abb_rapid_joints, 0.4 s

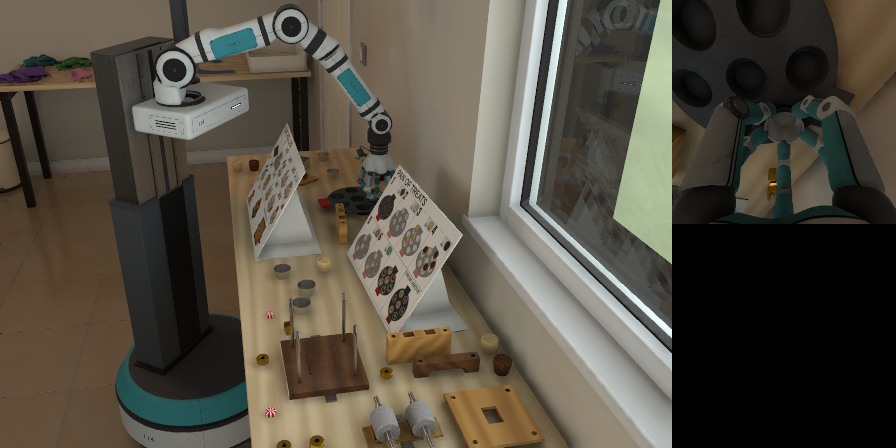R joints -31 65 79 0 36 24, 584 311 895, 0 0 -100, 99 11 0, 43, tips 0 -29 147, 28 -9 146, 18 24 146, -17 23 146, -28 -9 146. Torso joints 872. Base. Camera 1280 -1492 1773, -38 80 -46, 91 42 0
MoveAbsJ [-30.6,65.3,78.5,-0.1,36.2,24.3], vmax, fine, tool0;
g_MoveTo 42.7;
Set_thumb [0.0,-29.3,146.7];
Set_index [27.9,-9.4,146.0];
Set_middle [17.5,24.0,146.1];
Set_ring [-17.3,23.3,146.2];
Set_little [-27.5,-9.0,146.1];
Set_torso [872.4];
Set_base [0.0,0.0,0.0];

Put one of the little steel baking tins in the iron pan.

MoveAbsJ [-30.6,66.4,77.9,-0.1,35.6,24.4], vmax, fine, tool0;
g_MoveTo 45.4;
Set_thumb [0.0,-30.3,146.7];
Set_index [29.1,-9.4,146.5];
Set_middle [17.5,25.0,146.1];
Set_ring [-17.7,24.9,146.6];
Set_little [-28.5,-9.0,146.1];
Set_base [-0.1,0.1,0.0];
